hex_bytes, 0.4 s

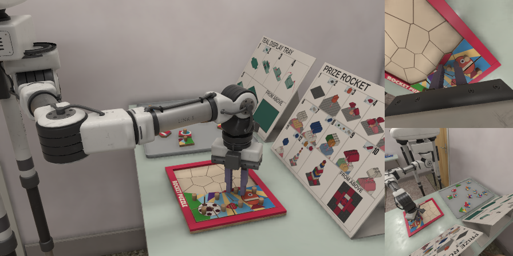R 95 495 749, 1 100 0, 93 -1 -36, 24. Base. Camera 526, -1 41 91, 100 2 0

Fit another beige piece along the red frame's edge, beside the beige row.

8937DA685800800800C93800800800
